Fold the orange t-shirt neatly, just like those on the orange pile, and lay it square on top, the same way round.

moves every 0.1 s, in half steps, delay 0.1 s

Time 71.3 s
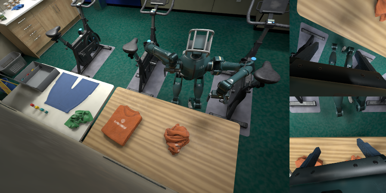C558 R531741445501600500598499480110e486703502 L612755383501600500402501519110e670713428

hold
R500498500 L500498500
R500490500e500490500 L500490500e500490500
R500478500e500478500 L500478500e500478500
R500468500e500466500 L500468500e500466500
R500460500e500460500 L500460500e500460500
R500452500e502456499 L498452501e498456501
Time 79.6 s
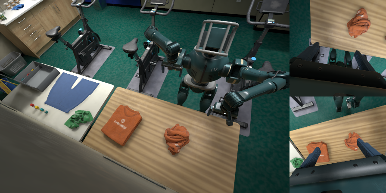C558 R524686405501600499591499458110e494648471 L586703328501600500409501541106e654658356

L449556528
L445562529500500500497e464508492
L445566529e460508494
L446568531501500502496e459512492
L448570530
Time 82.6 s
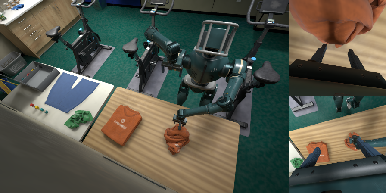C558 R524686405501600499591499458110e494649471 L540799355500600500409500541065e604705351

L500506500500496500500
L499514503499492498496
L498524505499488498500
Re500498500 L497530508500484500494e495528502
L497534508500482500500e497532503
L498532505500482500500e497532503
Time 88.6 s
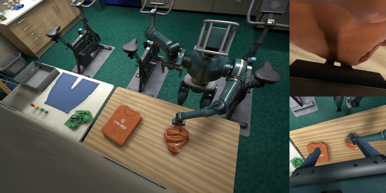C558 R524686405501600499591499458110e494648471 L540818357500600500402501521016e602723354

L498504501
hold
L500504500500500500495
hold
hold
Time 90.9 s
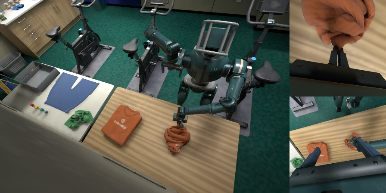C558 R524686405501600499591499458110e494648471 L539787352497600493404498527005e609702348

L497400479482512508500e523428503
L498400477482512508500e527428505
L498400477482514508500
L499400474480514509500
L499400474481514511500
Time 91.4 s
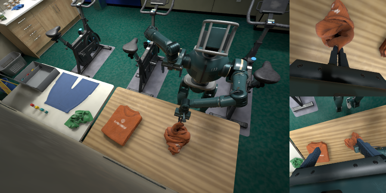C558 R524686405501600499591499458110e494648471 L539760346488597479407496538005e616684349

L499398474481514511500
L500398476480514509500
L498400477480512509500
L498398477480512509500e532454516
L500398476480514509500e534456517
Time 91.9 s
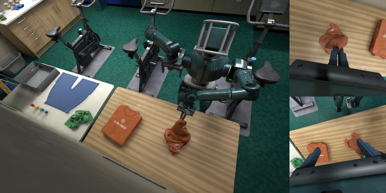C558 R524686405501600499591499458110e494648471 L538733340475590464413496550005e625671351

L499398478480514509500
L500398480481514511500
L501396482481512511500
L501396482481512511500
L501396487482510513500
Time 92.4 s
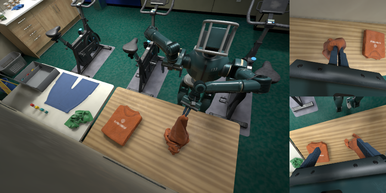C558 R524686405501600500591499458110e494648471 L538706334462579452421498561005e634661355

L499396487484508514500
L499396487487508515500e521478517
L499398487487508515500e521478517
L501396488485508516500
L501394488485508516500
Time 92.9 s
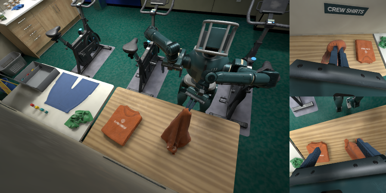C558 R524686405501600500591499458110e494648471 L538678331449567446426498567005e640655359

L500396489485508516500
L500396491485508516500
L500394491486508513500
L500394491486508513500
L499396494485508516500
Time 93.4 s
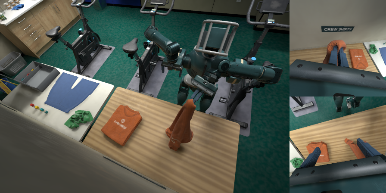C558 R524686405501600499591499458110e494648471 L538650328437552443432498573005e641652362

L501396493486508517500
L501394493485508516500
L500396496485508516500
L501406497487508515500
L501418497488506512500
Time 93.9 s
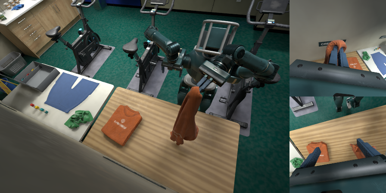C558 R524686405501600500591499458110e494648471 L538624326427537442437498578005e637648367

L501438497491504509500
L502456499494502507500
L500478500
L500492500
hold
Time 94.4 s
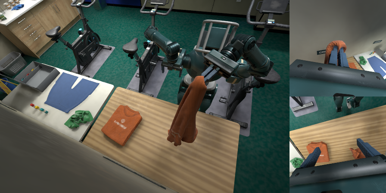C558 R524686405501600499591499458110e494648471 L538607326422526443441499581005e632646371

hold
hold
L500500500498502501500
E500489
E500464
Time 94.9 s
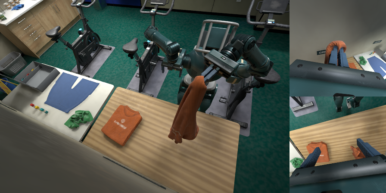C558 R524686405501600499591499458110e494648471 L538607326422526443441500581005e632646370

L501498502500500500500 E500432
E500408
E500404
L500500500 E500421
hold
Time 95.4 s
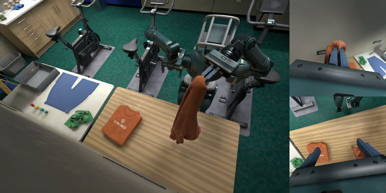C558 R524686405501600499591499458110e494648471 L538606326422526443441500581005e632646370

hold
hold
hold
hold
hold
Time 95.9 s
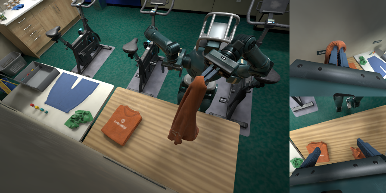C558 R524686405501600499591499458110e494648471 L538607326422526443441500581005e632646370

hold
hold
hold
hold
hold
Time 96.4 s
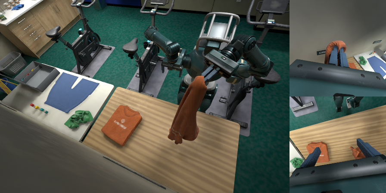C558 R524686405501600499591499458110e494648471 L538607326422526443441500581005e632646370

hold
hold
hold
hold
hold
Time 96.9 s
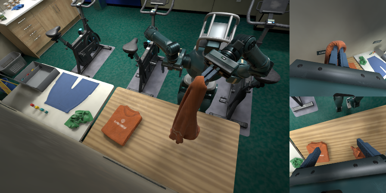C558 R524686405501600499591499458110e494648471 L538607326422526443441500581005e632646370

hold
hold
hold
hold
hold
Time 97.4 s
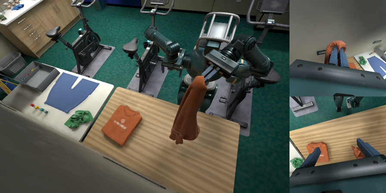C558 R524686405501600499591499458110e494648471 L538607326422526443441500581005e632646370

hold
hold
hold
hold
hold
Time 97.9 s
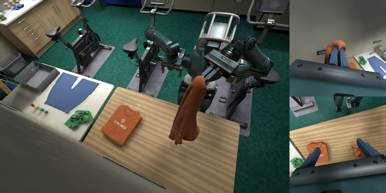C558 R524686405501600499591499458110e494648471 L538607326422526443441500581005e632646370

hold
hold
hold
hold
hold
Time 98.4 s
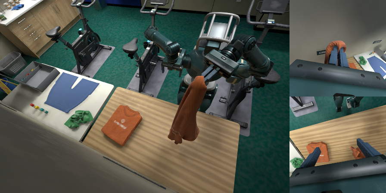C558 R524686405501600499591499458110e494648471 L538607326422526443441500581005e632646370

hold
hold
hold
hold
hold
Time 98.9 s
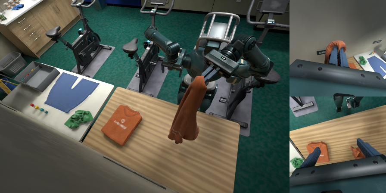C558 R524686405501600499591499458110e494648471 L538607326422526443441500581005e632646370

hold
hold
hold
hold
hold
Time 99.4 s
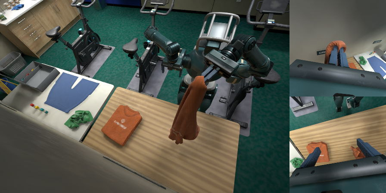C558 R524686405501600499591499458110e494648471 L538607326422526443441500581005e632646370

hold
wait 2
R502500499498500496500
R505502498498502490500
R511502495496506482500e493508508
R516502491493510475500e491512513
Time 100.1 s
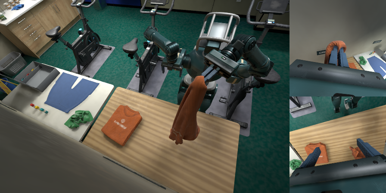C558 R524686405506600498590494458110e493649472 L538607326422526443441500581005e632646370

R521498488491512467500e486518517
R526494484489516457500e480522520
R528486479488520449500e478528523
R527476472486524440500e474534525
R522464466485528432500e471540528
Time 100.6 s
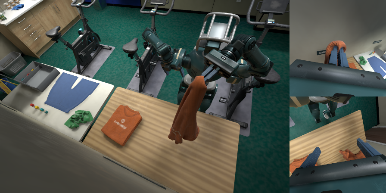C558 R531684400542590486574457448110e489654476 L538607326422526443441500581005e632647371

R512448459485534423500e468546530
R496434453486538416500e468552530
R474422448490544410500e468558530
R446416443494548404500e468566530
R414418440498552398500e469572527
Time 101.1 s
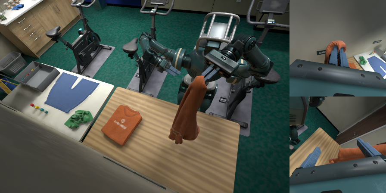C558 R529667388581536454502420441110e481667484 L538607326422526443441500581005e632647370

R379432441501554392500e470580525
R347458440511554388500e472582521
R321494440520552383500e476584515
R310536444525550381500e479590512
R313578451531544380500e483590506
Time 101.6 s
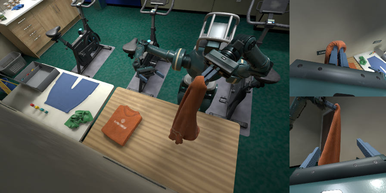C558 R491657372548469418413475458110e473687490 L538607326422526443441500581005e632647370

R333610457538536384500e487582501
R365630464539528392500e491572495
R399640471540522399500e493566494
R429644479542516400500e496558491 Le504494505
R456644485543508397500e498554490 L500500500
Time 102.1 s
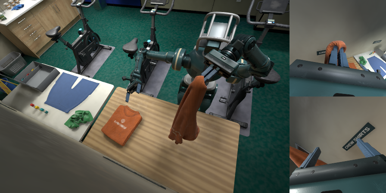C558 R456686362496479402426566489110e470707490 L538607326422526443441500581005e632646370

R474638490542504393500
R498624495539500392500
R522608499537498393500
R541590503535494398500
R553572507534490406500
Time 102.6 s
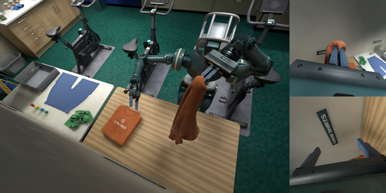C558 R453721359497524403514596523110e469720485 L538607326422526443441500581005e632646371

R565554508533486413500
R572536509532484420500
R574522513530480430500
R569510517525480438500
R563502518523480448500
